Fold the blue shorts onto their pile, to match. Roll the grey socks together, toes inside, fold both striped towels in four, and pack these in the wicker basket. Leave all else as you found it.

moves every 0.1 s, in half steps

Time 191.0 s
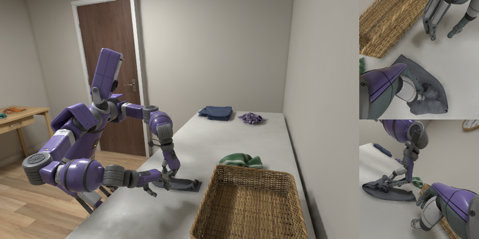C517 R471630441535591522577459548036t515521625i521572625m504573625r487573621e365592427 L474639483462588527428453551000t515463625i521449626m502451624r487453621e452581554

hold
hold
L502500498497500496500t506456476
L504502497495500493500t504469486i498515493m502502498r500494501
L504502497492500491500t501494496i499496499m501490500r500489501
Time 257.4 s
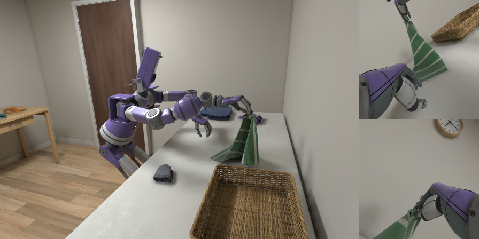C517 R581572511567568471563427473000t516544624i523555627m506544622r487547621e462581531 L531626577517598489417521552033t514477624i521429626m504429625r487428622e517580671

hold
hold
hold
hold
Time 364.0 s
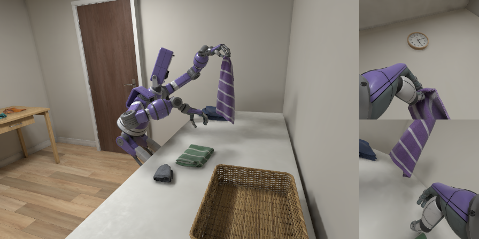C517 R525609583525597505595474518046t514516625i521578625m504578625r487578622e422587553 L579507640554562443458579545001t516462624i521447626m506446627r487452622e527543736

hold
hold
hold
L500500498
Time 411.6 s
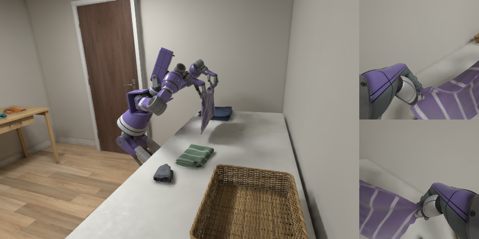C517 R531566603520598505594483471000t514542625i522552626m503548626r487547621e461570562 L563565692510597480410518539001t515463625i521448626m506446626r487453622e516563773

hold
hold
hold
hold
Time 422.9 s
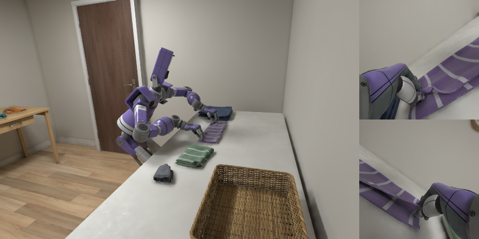C517 R529641603548587486582450473000t514542625i522552626m503548626r487547621e434610560 L567641692534593486414537535001t515463624i521448626m506446626r487453622e511591780

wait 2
L500500500
Rm502488493 Lt505460478
R496498501t505533484i497480491m502495496r500504501 L498500500t504469486i499517492m499509495r500496500
R494498503t502506496i499500498m501510500r500512501e499492496 L494498501t501492496i500499498m498496498r500486501
R492498503t500483499i499515500m500522501r500524502 L492496503t501510500i501485500m499485500r500477502
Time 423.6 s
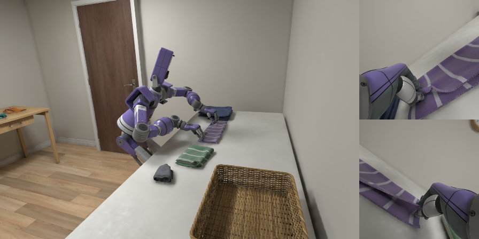C517 R529641603548587486582450473000t515543625i522553627m504550625r487551622e434610560 L566641692534593486414537535002t513462624i518447626m504445626r487448622e511591780

R492496501t500479499i499518500m500519500r500519501 L492494503t502515500i503482500m500484499r500483500
R492498501t501476499i498517498m500518499r500511499 L492494503t501518500i502483499m500486499r501490499
R492498503t500489500i499508499m500505499r500503498 L494494501t500509500i501492499m500495499r500496498
R492498503t500498500i500501499m500501500r500501499 L494496501t500502500i500499500r500498499
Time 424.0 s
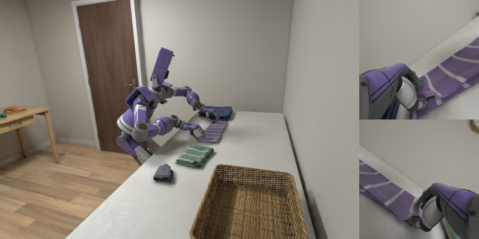C517 R527640603548586486582450473035t515521624i521572625m504572625r487569622e434609559 L565640692534593486414537535034t515478624i521428625m504428625r488431622e510591780

R492496503 L494496503m500502501
hold
Rt500501500 L498498500i500501500
hold
hold
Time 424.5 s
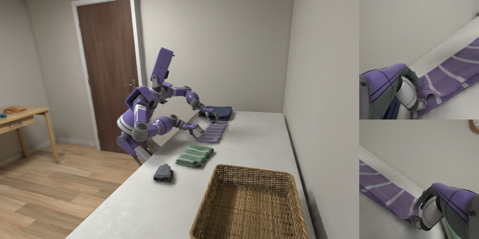C517 R526640604548586486582450473032t515523624i521570625m504570625r487570622e433609559 L564639693534593486414537535032t515477624i521430625m504430626r487430621e509590781

hold
R496490501501498504500 L496490503
R492480501501496508500 L494478503500502502500
R490468502500490512500 L493466505503506506500
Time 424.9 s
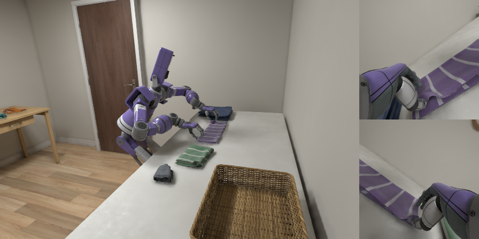C517 R525637604545588487584453474032t515523624i521570625m504570625r487570622e433608559 L563637693533593486414536536032t515477624i521430625m504430626r487430621e509589782

R492462501501484514500 L495460505503510508500
R496462501501476514500 L499460504503512508500
R502466498500474512500 L503466506503514508500
R507468495502472512500 L505472505503516506500
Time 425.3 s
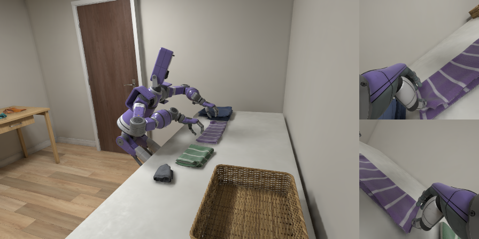C517 R524630604538592494592461489032t515523624i521570625m504570625r487570622e431599556 L563629694527595486416530544032t515477624i521430625m504430626r487430621e506585784

R509472494502472510500 L505474507503516506500
R511478494502474510500 L505480505503516506500
R511484494501478508500 L505486505503512506500
R511488492501482506500 L505494505503510504500
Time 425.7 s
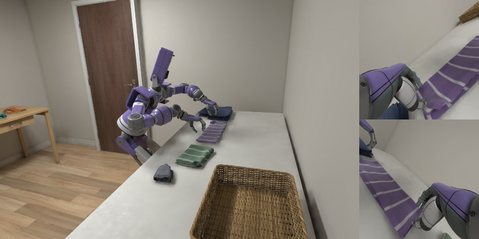C517 R526626603532595501595468505032t515523624i521570625m504570625r487570622e429593554 L564625695522596486420526553032t515477624i521430625m504430626r487430621e505583785

R509494494501488504500 L505496503500506502500
R506498497
L502500500500502500500
R500500500500500500500 L500500500
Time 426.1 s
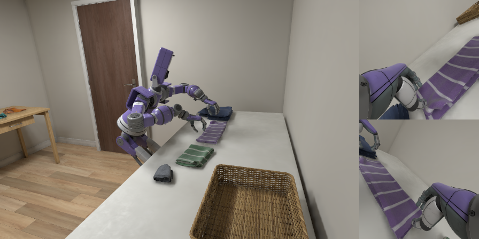C517 R527626603531595503595469508032t515523624i521570625m504570625r487570622e429592554 L564625696521597485421526555032t515477624i521430625m504430626r487430621e504583786

hold
R500500498 Lt500503500i500497500m500497500r500497500
R499496492 L502500500500506502500t500508500i500491500m500491500r500491500
R496492487 L504502499502512502500t500512500i500488500m500487500r500487500
R490488479 L508502501502520502500
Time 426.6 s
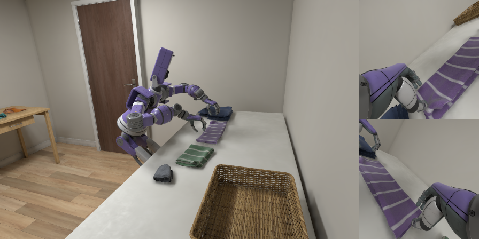C517 R527625601531595503595469509032t515523624i521570625m504570625r487570622e427591554 L565625696520597485423525559046t515483624i521422626m504423626r487422622e504582786

R487488474 L510502498502528502500i500495500
R486486468 L512500498502532502500
R486486466 L512500498502532502500e509490494
R485488464 L510502500502530502500
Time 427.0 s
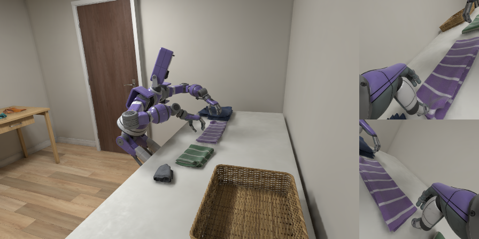C517 R524622595531595503595469508032t515523624i521570625m504570625r487570622e421587553 L566626695515597483437523574057t515489624i521418626m504417626r487416621e505582785

R485488464 L510500500504532501500
R485488464 L510504498504532501500
R483488462 L512504498502532502500
R483490460 L510504498502532502500
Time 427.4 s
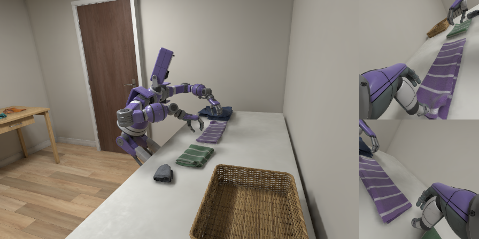C517 R521619588531595503595469509032t515523624i521570625m504570625r487570622e414584554 L569626695510598482454521587057t515489624i521418626m504417626r487416621e508581783

R483492460 L510502498502532502500
R482492458 L510504498504532501500
R482494457 L510506500504532501500
R482494458 L510506498502530502500
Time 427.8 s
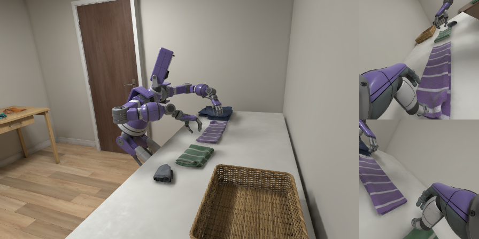C517 R517618579531595503595469509032t515523624i521570625m504570625r487570622e407580555 L570627695505598483475518595057t515489624i521418626m504417626r487416621e513583779

R482496457 L510506498502530502500
R482496455 L510510498504532501500
R481496453 L510512498504532499500
R481496453 L510516498504532499500
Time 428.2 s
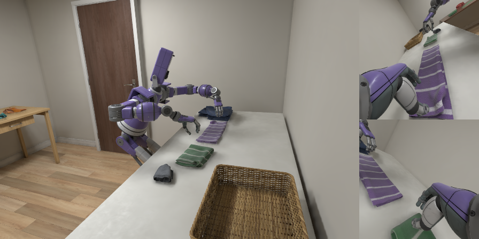C517 R513617570531595503595469509032t515523624i521570625m504570625r487570622e402577557 L572629694501599484497516599057t515489624i521418626m504417626r487416621e518585773

R479498451 L510522500504532499500
R479498449 L510524500504530499500e526504465
R478498447e481500506 L510524498502530500500
R481498453e485498507 L508522499502528500500
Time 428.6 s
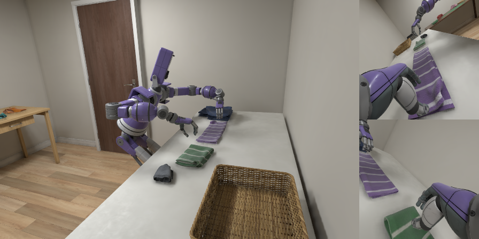C517 R509616560531595503595469509032t515523624i521570625m504570625r487570622e397575559 L574633694498599486519514597057t515489624i521418626m504417626r487416621e524586765

R484498458e489498504 L506522499504524499500
R486502468 L506516501504518499500
R490498477 L504510499502512500500
R494502489 L502506500500506500500
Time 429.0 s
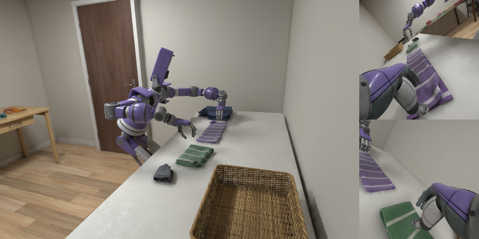C517 R506616553531595503595469509032t515523624i521570625m504570625r487570622e396574559 L575637694496599488533513594057t515489624i521418626m504417626r487416621e527588760

L500502500
hold
hold
L503514504
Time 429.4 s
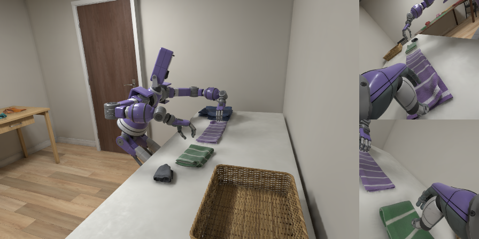C517 R506616552531595503595469509032t515523624i521570625m504570625r487570622e396574559 L575637694496599488534513593057t515489624i521418626m504417626r487416621e527588759

L505528507
L503532506
L500524502
L500518500
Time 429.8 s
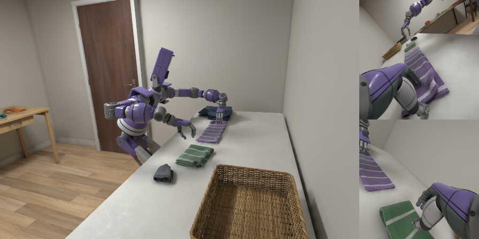C517 R506616552531595503595469509032t515523624i521570625m504570625r487570622e396574559 L576643695496599488534513593057t515489624i521418626m504417626r487416621e527590759

L502512500
hold
L500502500
hold
Lt499501501
Lt499497501i500503500m500503500r500503500
